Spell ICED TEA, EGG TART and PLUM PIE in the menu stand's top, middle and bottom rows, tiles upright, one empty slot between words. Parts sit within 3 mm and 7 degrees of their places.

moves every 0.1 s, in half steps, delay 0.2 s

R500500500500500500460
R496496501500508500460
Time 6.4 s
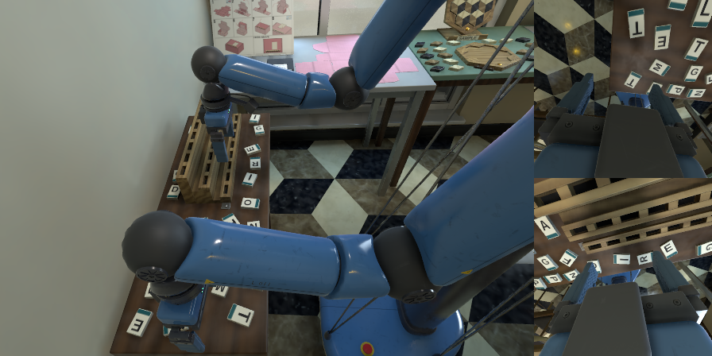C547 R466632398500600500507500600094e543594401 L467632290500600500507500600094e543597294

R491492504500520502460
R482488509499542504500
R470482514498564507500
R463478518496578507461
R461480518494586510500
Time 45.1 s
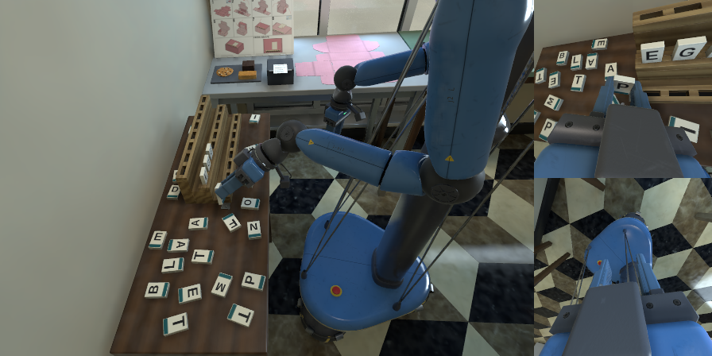C547 R552676458493600501567504574044e629587448 L463644368421559483508538592030e576599334

L503506518518500503500
hold
hold
hold
L502506498
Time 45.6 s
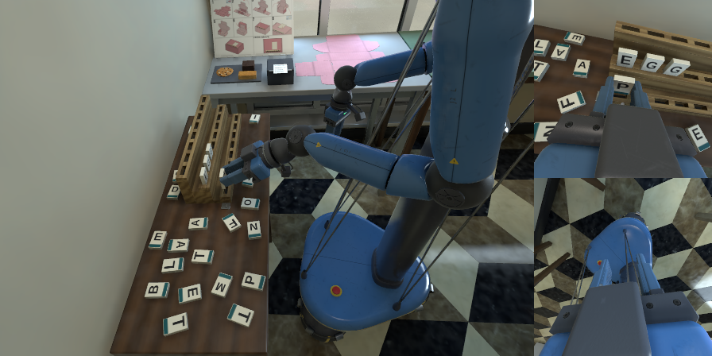C547 R552676458493600501567504574044e629587448 L464643380414550501501500600031e577598331

L502514498
L500518500500498502500
L500518500
L500516500
L500514500
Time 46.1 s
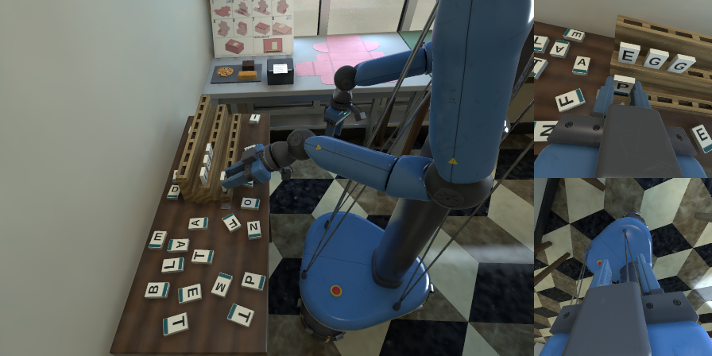C547 R552676458493600501567504574044e629587448 L464646380413550501501500600031e577598332

L500514500
L502518500
L500514500
L500510500
hold
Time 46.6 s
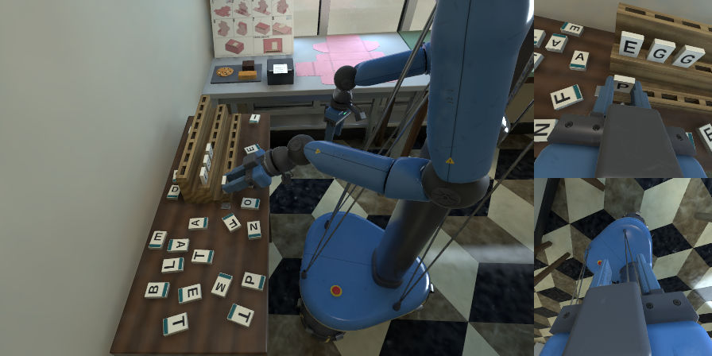C547 R552677458493600501567504574044e629587448 L465650380413550501501500600031e576598332

hold
hold
hold
L500500500500500500510
L500500500500500500506
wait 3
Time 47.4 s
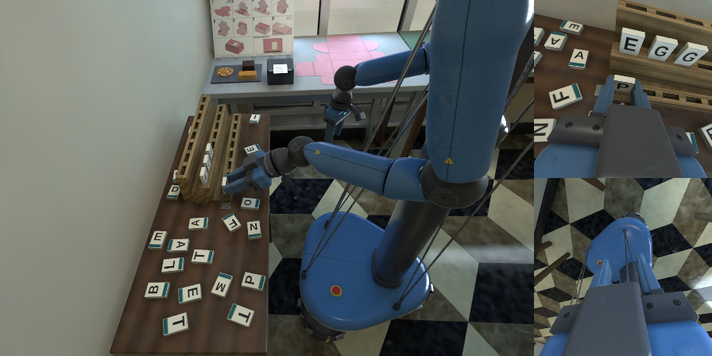C547 R552676458493600501567504574044e629587448 L465651380413550501501500600031e575599332

hold
L506492500
L516480499
L519462481496492494500
L514444451487476487500
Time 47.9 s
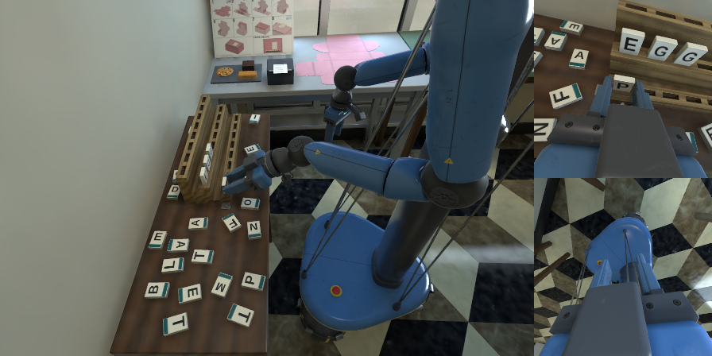C547 R552676458493600501567504574044e629587448 L465651380413550501501500600037e576598332

L503452422479462469507
L490480404474454447500
L474514409479460429500
L457540428492474416500
L439548441504488418500
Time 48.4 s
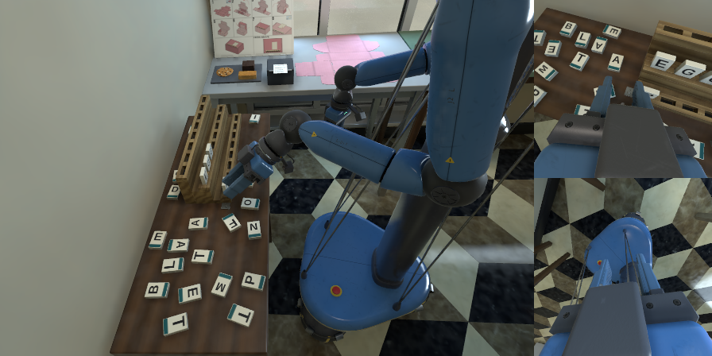C547 R552676458493600501567504574044e629587448 L467641364431566472478517596037e574600336

L423542441515498427500
L417528436525502441500
L419514428530502453500
L426504421532502463500
L436498417533504471500
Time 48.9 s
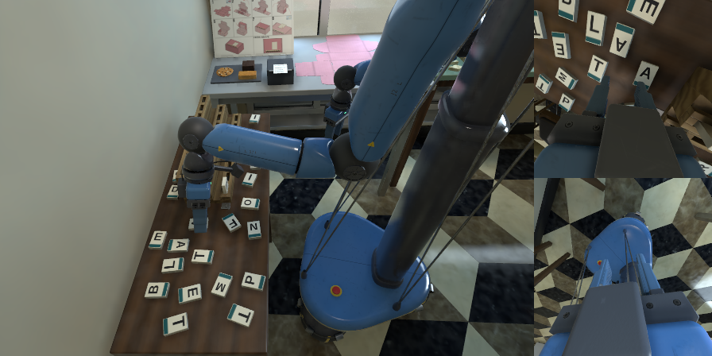C547 R552677458493600501567504574044e629587448 L450651347492596474485525596044e534601352

L453500428527502481500
L474508451518500491500
L489510474510500496500
L498504492
hold
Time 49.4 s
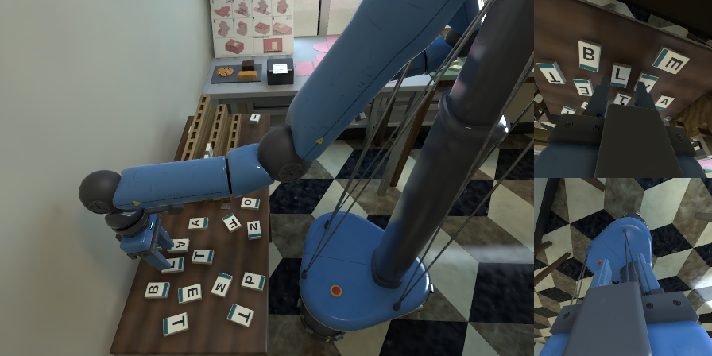C547 R551676458493600501567504574044e629587448 L435653327517599500491501600044e504587341

hold
hold
hold
L500516500
L502530502
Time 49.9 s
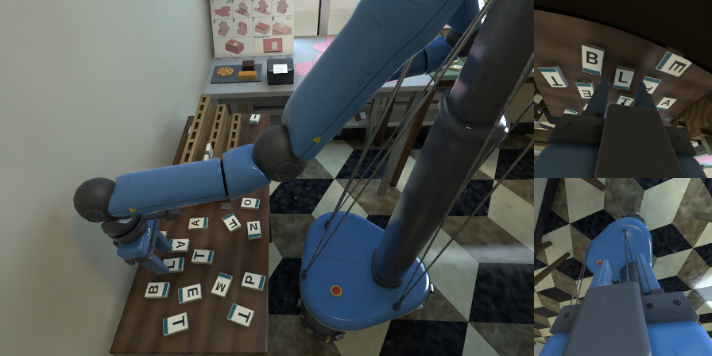C547 R552677458493600501567504574044e629587448 L435654326517598502491500600044e502586340

L500532502
L500526502
L500516502
L500508500500500502472
hold
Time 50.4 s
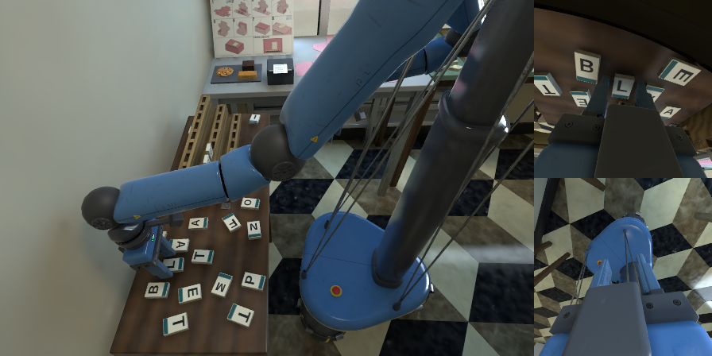C547 R552676458493600501567504574044e629587448 L435660326518598502491500600044e501586340

L500500500500500500500
hold
hold
hold
L500498500
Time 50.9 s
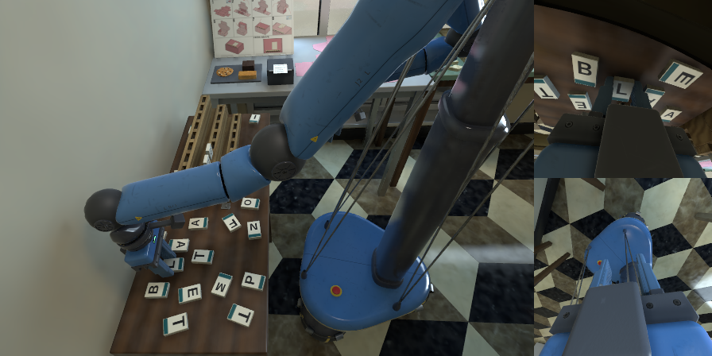C547 R552676458493600501567504574044e629587448 L435661327517599502491500600031e501586340

L500484500
L500466504498500500500
L507448526490502506500
L518440551483502513500
L533450573477502519500
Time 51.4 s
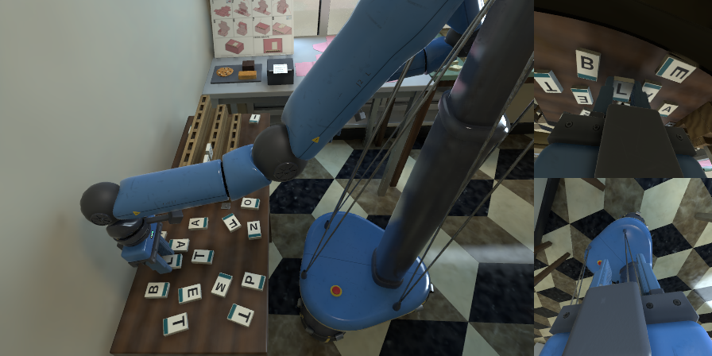C547 R552676458493600501567504574044e629587448 L434656327516599500491501600031e502586340

L544464586473502525500
L552466588473502531500
L558462582478500537500
L561456575482500547500
L559450573486500555500
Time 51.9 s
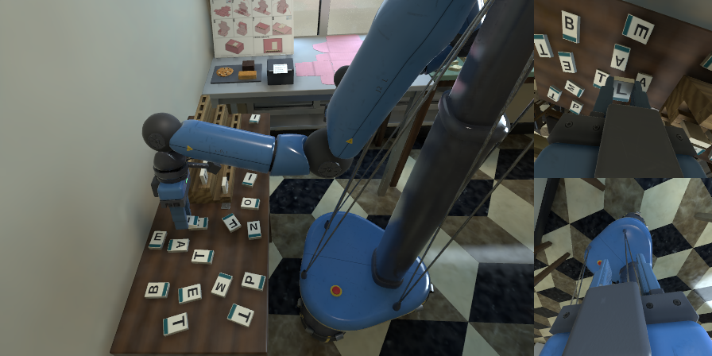C547 R552677458493600501567504574044e629587448 L445643349492597477490522597031e525598352

L546450578493504566500
L530456589501510576500
L517476603513520575500
L509498612521532569500
L513530604522534551500
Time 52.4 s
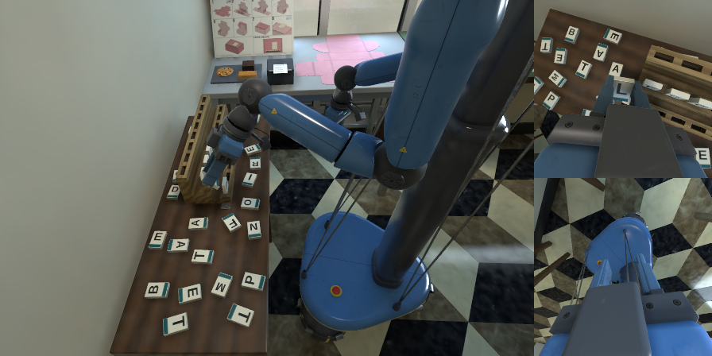C547 R552676458493600501567504574044e629587448 L457631371438573473480519596031e558603347

L518554583519532531500
L514556547511522516500
L509546518
L504526506502502500500
hold
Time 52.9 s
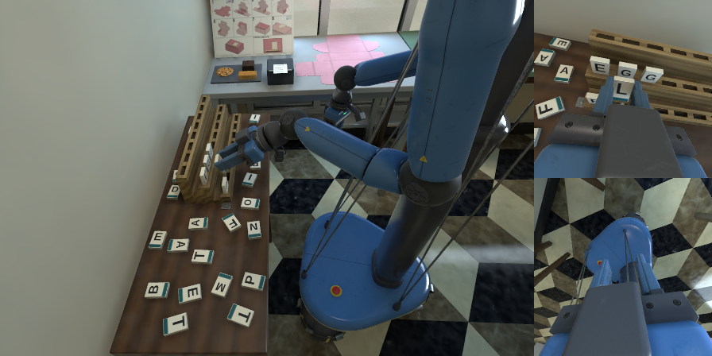C547 R552676458493600501567504574044e629587448 L460639391413550500500501600031e568601336

hold
hold
L504504498501500514500
L508508498499500528500
L510508500500500534500
L508508502502500534500
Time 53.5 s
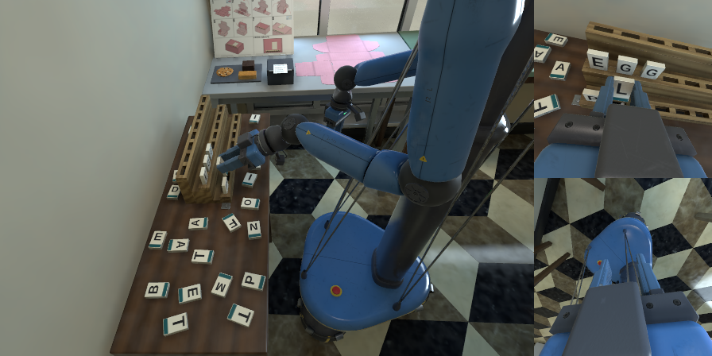C547 R552676458493600501567504574044e629587448 L461643392412548501501500600031e568601335

L508512502501500528500
L506512504501502522500
L504512502501502514500
L502514500
L500516500
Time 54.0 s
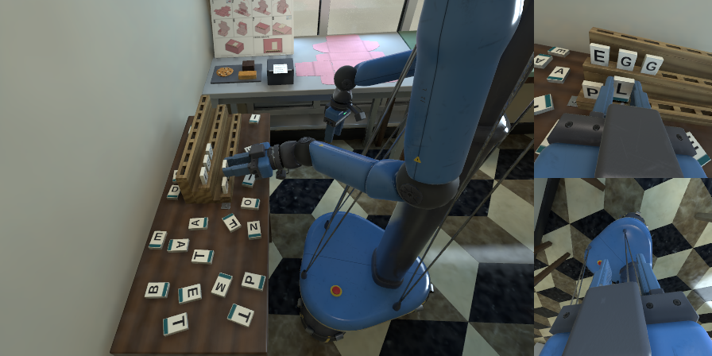C547 R552676458493600501567504574044e629587448 L463646392402522501501500600031e565601334

L500516500
L500512500
L500510500
hold
hold
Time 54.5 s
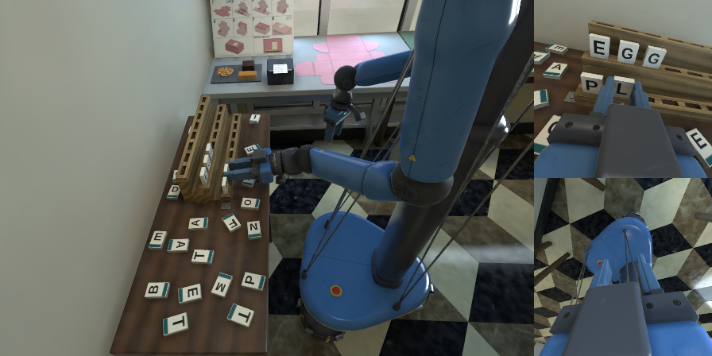C547 R552676458493600501567504574044e629587448 L464650392402517502502500600031e564601336

L500502500500500500510
L500502500500498500506
hold
hold
L502496500
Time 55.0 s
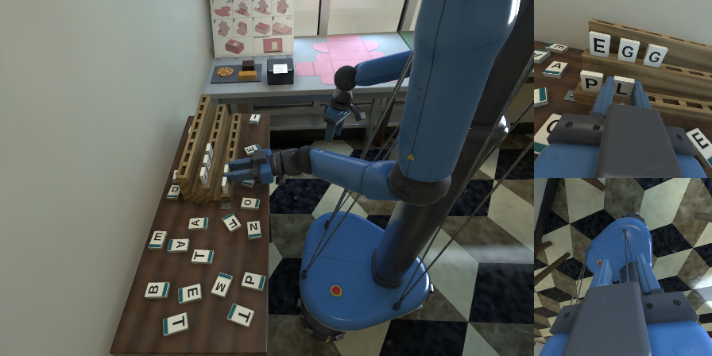C547 R552676458493600501567504574044e629587448 L464651392401517501501500600039e564601336

L514486499
L524472497496498498500
L525450487482492495500
L521438475465486486507
L509460468451484470500
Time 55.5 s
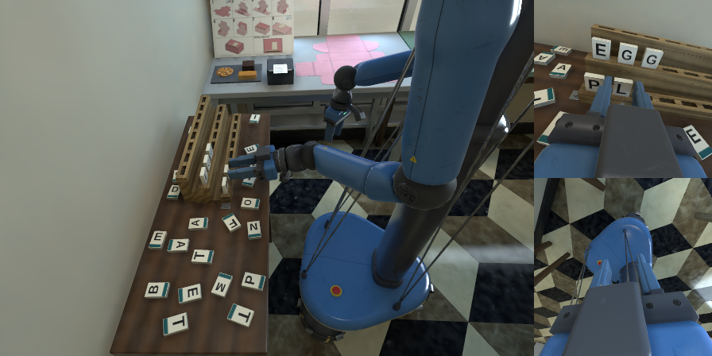C547 R552676458493600501567504574044e629587448 L467646392402518499499503600037e565601334

L496490464442484459500
L495510470438490449500
L501524478437500439500
L507532488443512432500
L512534493449520428500
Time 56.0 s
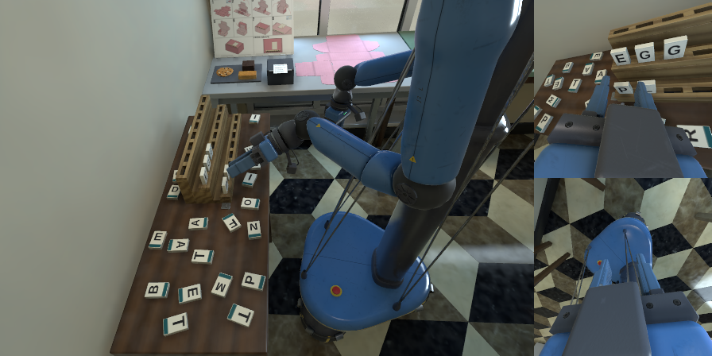C547 R552676458493600501567504574044e629587448 L469640384412541475497547588044e564601334

L516530503457530428500
L519526513465538427500
L521522519471546429500
L521518525479554431500
L521512529487560433500
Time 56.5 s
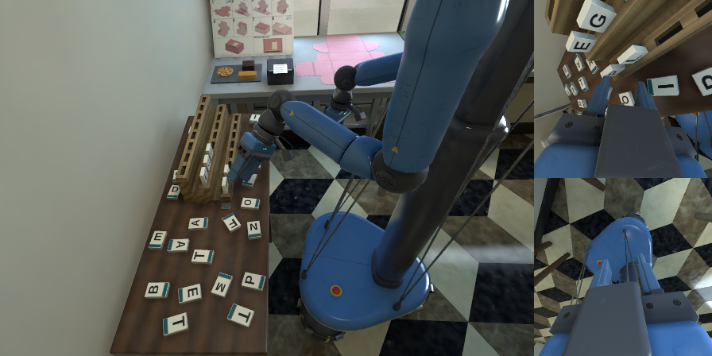C547 R552676458493600501567504574044e629587448 L472649383445576464555565553044e558603345

L521506531493564436500
L519504533500566444500
L515502533504564450500
L511506526506552462500
L507510516505534478500
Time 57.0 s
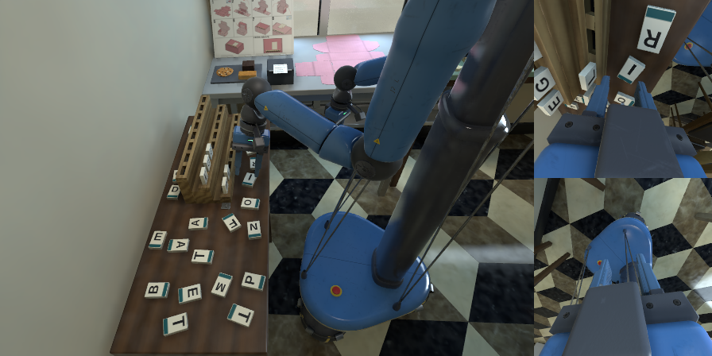C547 R552676458493600501567504574044e629587448 L479652393484596478599515494044e549603353

L504510506504516490500
hold
hold
hold
L500514500
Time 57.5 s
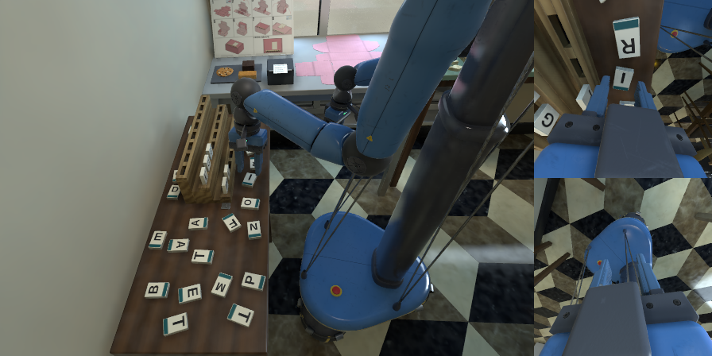C547 R552676458493600501567504574044e629587448 L480654396495599483596500472044e545602356

L500528500
L500530500
L500526500
L500516500
L500508500500502500472
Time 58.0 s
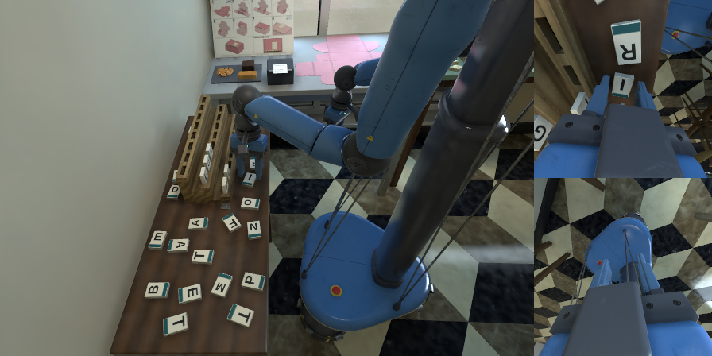C547 R552676458493600501567504574044e629587448 L480660395495598483596500472044e546602356

hold
L500500500500500500500
hold
hold
hold
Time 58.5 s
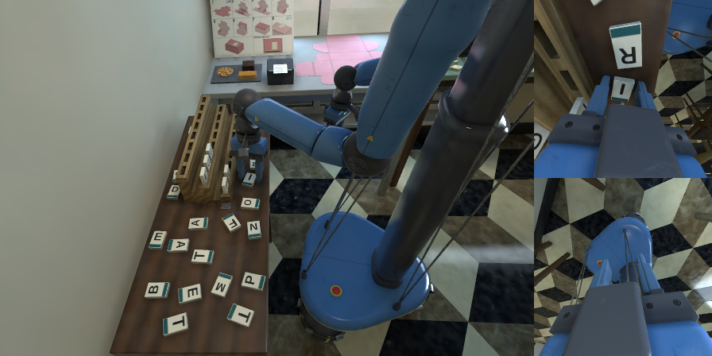C547 R552676458493600501567504574044e629587448 L480661396495598483596500472039e546602356

L500496500
L498482500500496504500
L494460500502488508500
L486430499509468522500
L476408495516448537500
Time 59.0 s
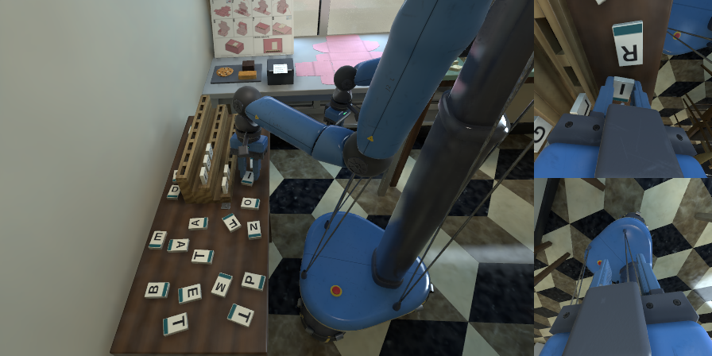C547 R552676458493600501567504574044e629587448 L479658396493598484597502474031e546602356

L470406491524436545500
L461412488530430547500
L453420486536430546500
L447430484540430546500
L437440481546434546500
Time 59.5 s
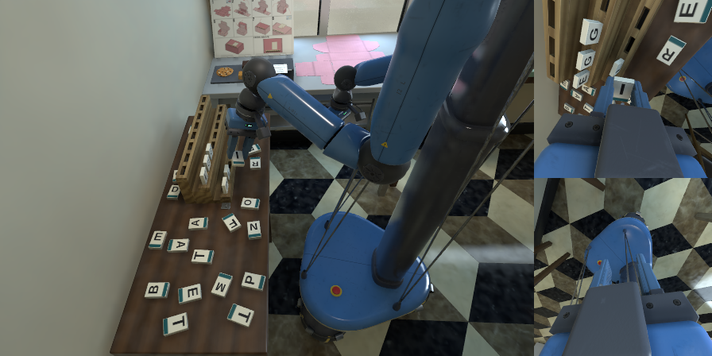C547 R552676458493600501567504574044e629587448 L473637394467594492591534524031e552603351

L427448477550438546500
L419458474554440544500
L413468470556444544500
L412484466558450543500
L416500466558458541500
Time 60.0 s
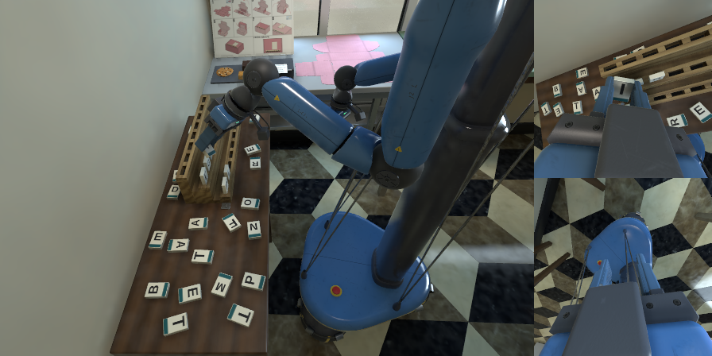C547 R552676458493600501567504574044e629587448 L452620387430572499533532589031e557603347

L441516473541474530500
L471524485523488517500
L490518494
L498508498502498502500
hold
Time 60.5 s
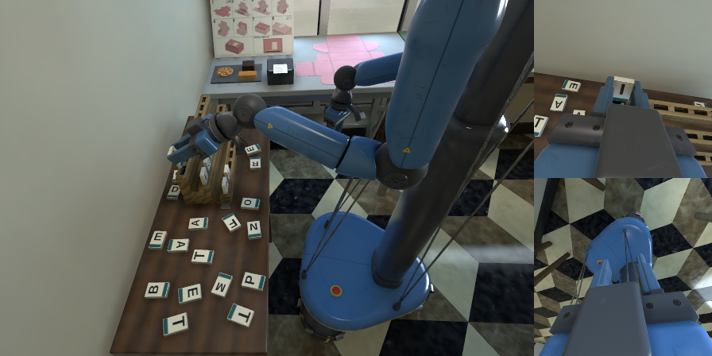C547 R552676458493600501567504574044e629587448 L436622381414551501502501600031e559603347

hold
L502502498499500514500
L506506498499500528500
L510508500500500534500
L512508499502500534500
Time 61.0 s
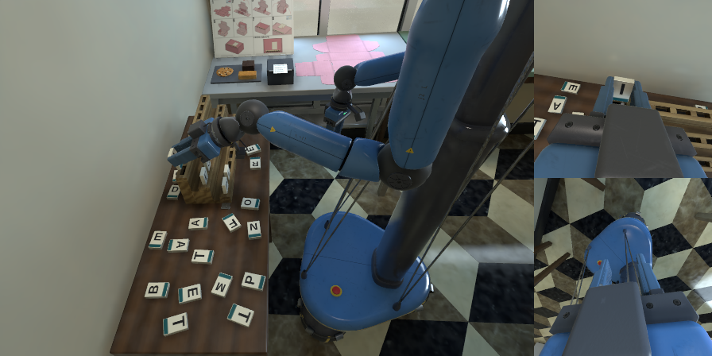C547 R552677458493600501567504574044e629587448 L436623380411546501501500600031e560603347

L510512500501500530500
L506514502499500524500
L504514502499502514500
L502514502
L500514500
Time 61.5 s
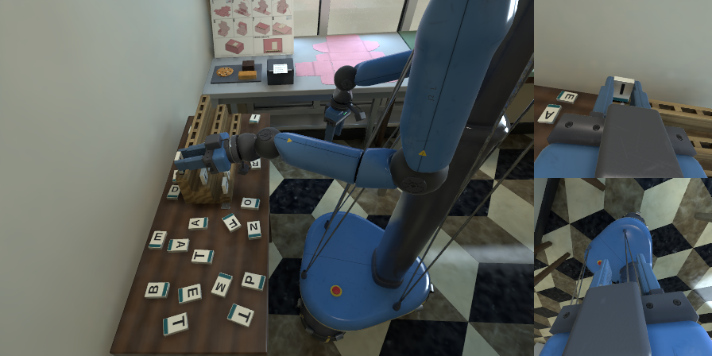C547 R552676458493600501567504574044e629587448 L438626380402518501501501600031e566602343

L500516500
L500512498
L500508498
L500504500
hold
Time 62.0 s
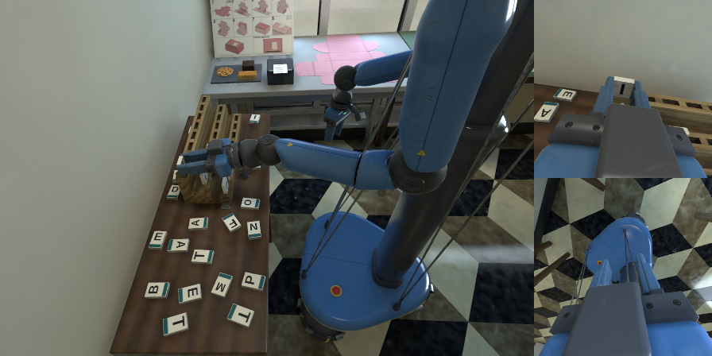C547 R552676458493600501567504574044e629587448 L438630380401517501501501600031e565602343

hold
L500500500500500500510
L500500500500500500506
hold
hold
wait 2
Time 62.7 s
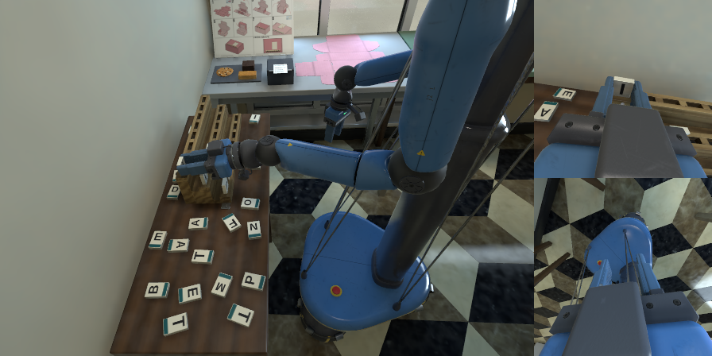C547 R552676458493600501567504574044e629587448 L438630380401517501501500600032e565602344

L502498500
L512488499
L524472497500498500500
L532440491494494500500
L529410481486490499507
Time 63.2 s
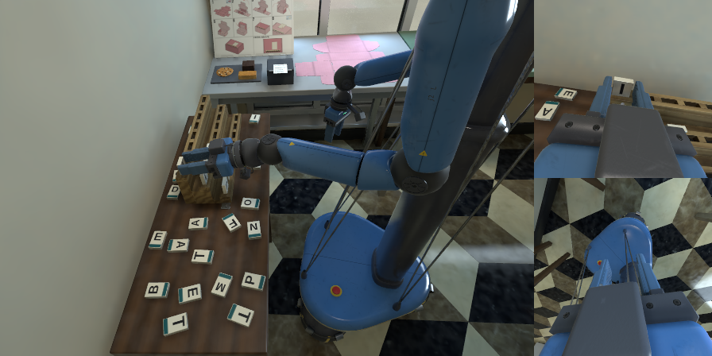C547 R552677458493600501567504574044e629587448 L440629380401517501501500600037e566602343

L516410465469486489500
L502424454453482480500
L496452450441482469500
L494482450434486457500
L492506454434494447500
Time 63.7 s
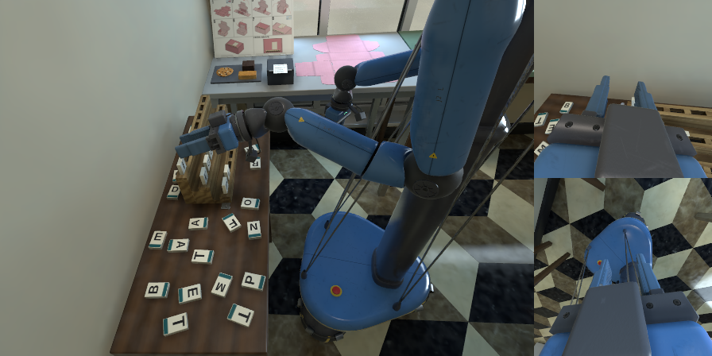C547 R552676458493600501567504574044e629587448 L445609373404523486492523597044e570601340

L492522460437500441500
L489538468441506437500
L483548477445512430500
L473556481451518428500
L465562484457524426500
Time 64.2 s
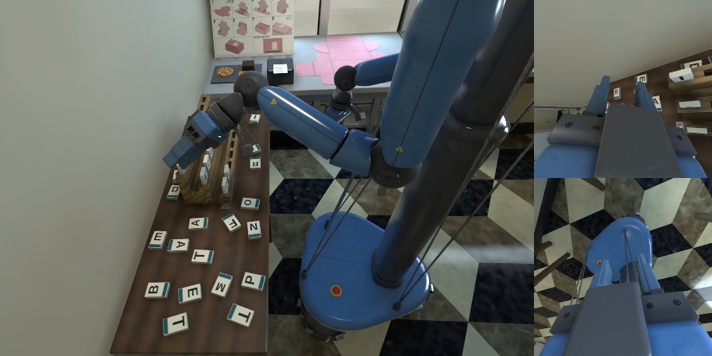C547 R552676458493600501567504574044e629587448 L443613361427554459522576561044e556603348

L457566480463530424500
L451566476469532423500
L451566468477534423500
L450564462485536423500
L460566460491534430500
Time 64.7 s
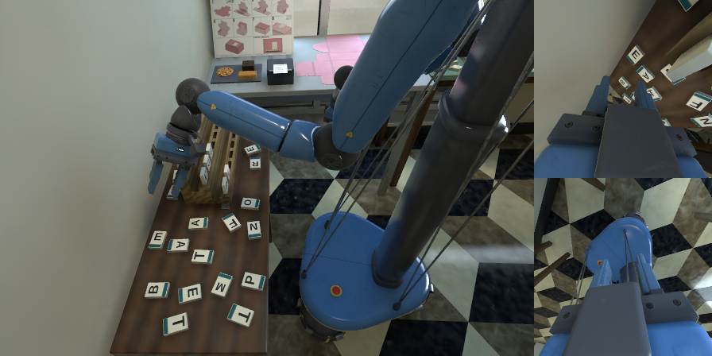C547 R552676458493600501567504574044e629587448 L433629356459576449578558524044e530599358

L472570463497528440500
L485566471500520456500
L495552484501512480500
L502536496502504496500
hold
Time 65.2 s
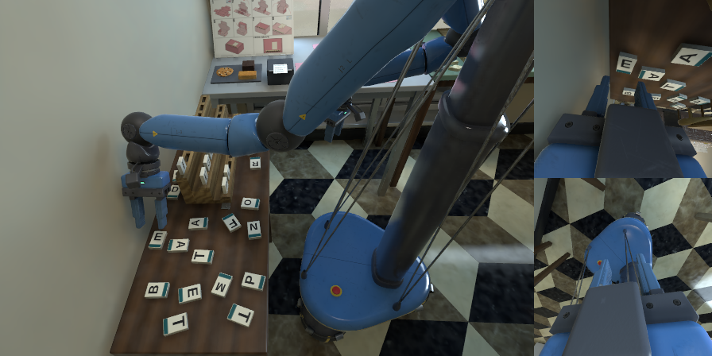C547 R551676458493600501567504574044e629587448 L423650346497586449600500494044e503587360

hold
L500500502500500500500
hold
hold
L500514500
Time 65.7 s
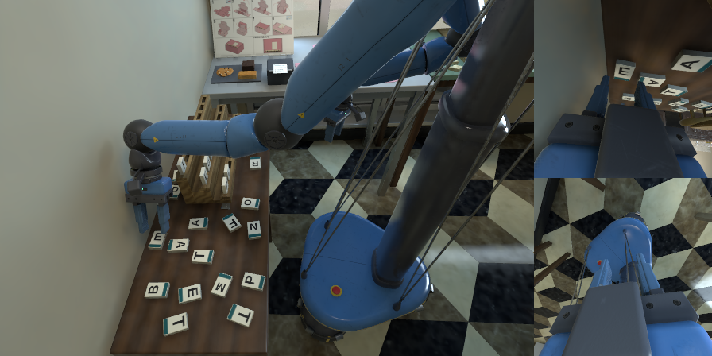C547 R552676458493600501567504574044e629587448 L423653346497587450600500493044e502586360

L500528500
L500530500
L500524500
L500518500
L500508500500502500472
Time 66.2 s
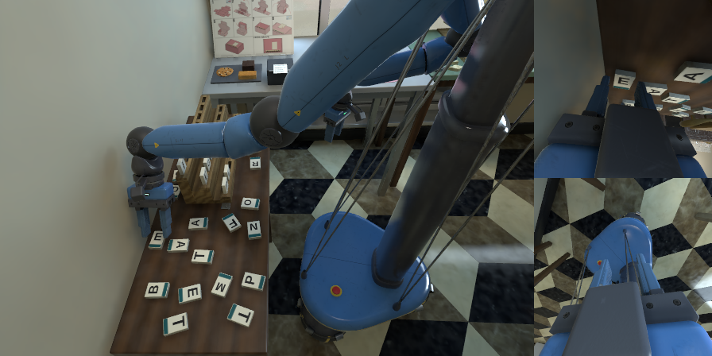C547 R552676458493600501567504574044e629587448 L423658346497586450600500493044e500585360

L500502502
hold
hold
hold
hold
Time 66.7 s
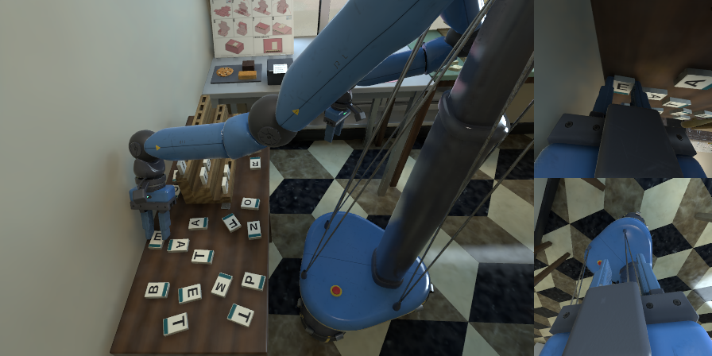C547 R552676458493600501567504574044e629587448 L423660346496586450600500493031e500584360

L500496498
L500482498
L500462502500498502500
L505434514501494512500
L511412530503488522500
L522410545506478536500
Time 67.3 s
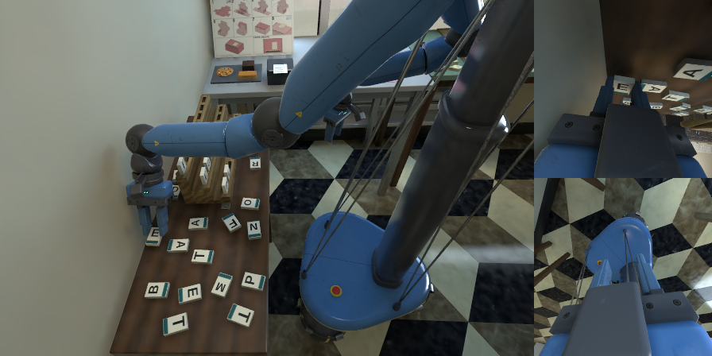C547 R552676458493600501567504574044e629587448 L423654346495587450600502494031e501586360

L533416559510472548500
L543418564514468553500
L551416564520464555500
L553414564529462559500
L551414566537462562500
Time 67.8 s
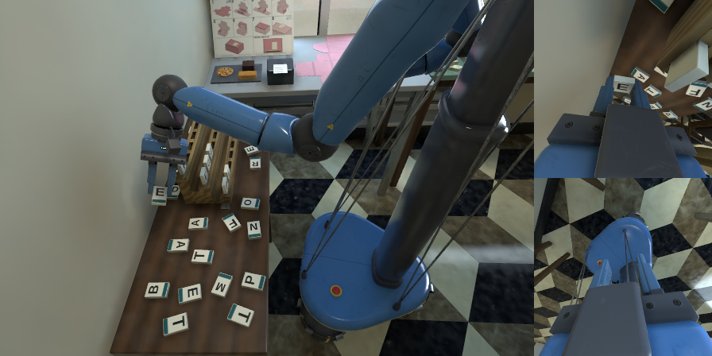C547 R552677458493600501567504574044e629587448 L431630361471584455589541519031e520596361

L541422568545462560500
L529430573553462560500
L515440575559464557500
L503450576564468553500
L493462578570472547500
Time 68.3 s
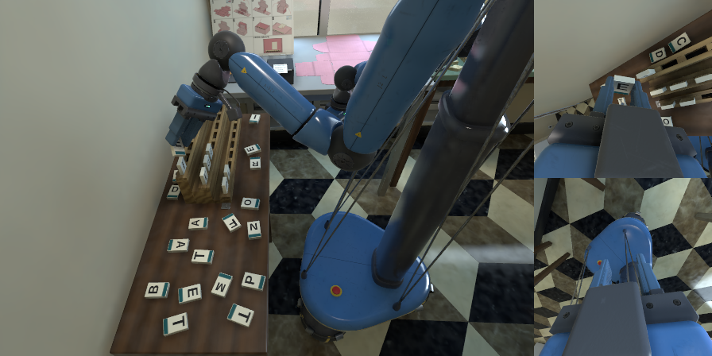C547 R552676458493600501567504574044e629587448 L442610378441575469547562562031e538601359

L487474579572476543500
L485500575570480537500
L487534567565486529500
L492570544543492518500
L499598516516498507500
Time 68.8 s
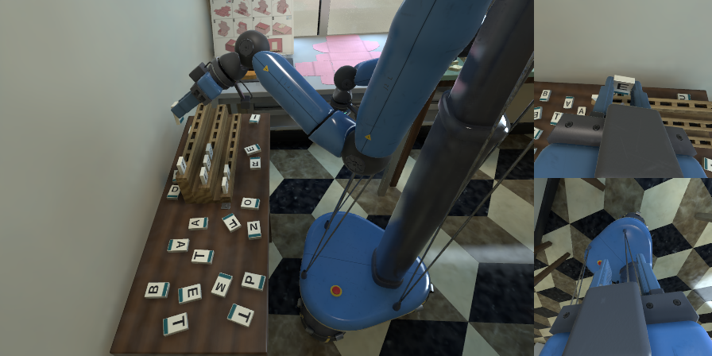C547 R552676458493600501567504574044e629587448 L440603401416554495503513599031e545602357

L502588502
L502560498
L502532500
hold
hold
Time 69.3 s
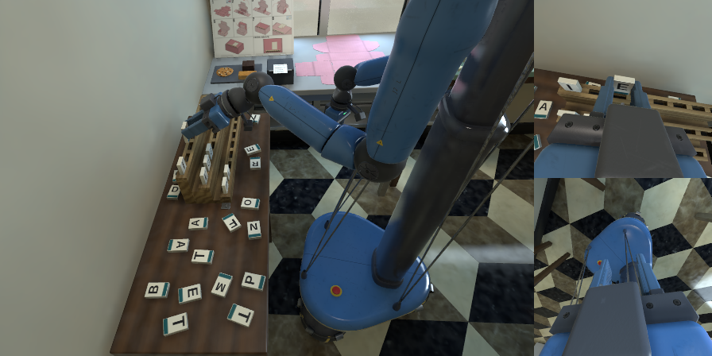C547 R552676458493600501567504574044e629587448 L440621404413549500500500600031e551603352

hold
L498506498
L498514498
L500518500
L500518500500502498500
L500516500
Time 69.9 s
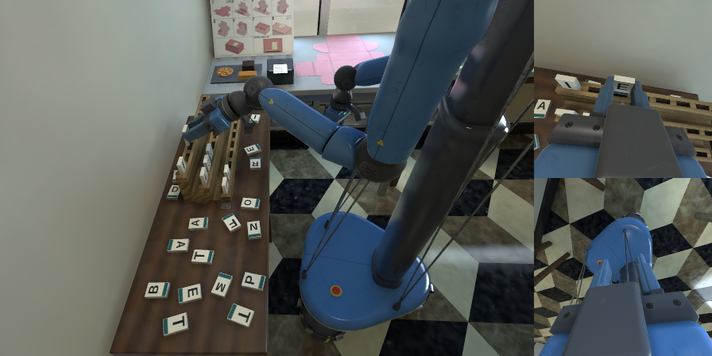C547 R552676458493600501567504574044e629587448 L440624404413550500501500600031e551603352

L500516500500500500500
L500516500
L500514500
L500512500
L500510500
